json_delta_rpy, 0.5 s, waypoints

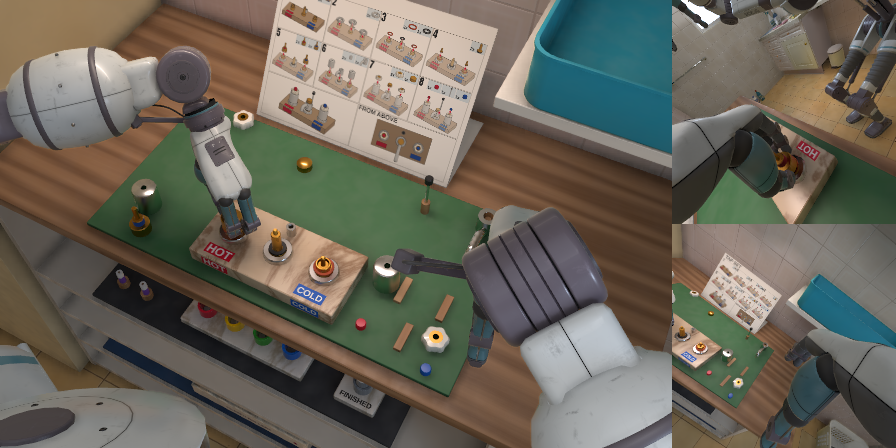R 628 -79 364, 0 0 -100, 90 44 0, 119, tips 21 -14 152, 30 130 154, 6 130 155. L 569 401 84, 2 -1 -100, 10 99 -1, 26, tips 22 -34 153, 34 -82 155, 9 -81 154. Base. Camera 237 -276 1043, 38 46 -80, 76 -65 -1

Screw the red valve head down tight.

{"right": {"position": {"x": -0.3, "y": -0.5, "z": -0.1}, "rotation": {"roll": 0.1, "pitch": 0.0, "yaw": 0.0}}, "left": {"position": {"x": -0.5, "y": 0.0, "z": 1.1}, "rotation": {"roll": 0.5, "pitch": 0.4, "yaw": -46.7}, "grip": 0.10, "thumb": {"thumb_x": 0.0, "thumb_y": -22.0, "thumb_z": -6.0}, "index": {"index_x": -2.0, "index_y": 13.0, "index_z": -3.0}, "middle": {"middle_x": -0.2, "middle_y": 9.7, "middle_z": -3.7}}, "base": {"forward": -0.1, "left": 0.1, "turn_left": 0.0}}
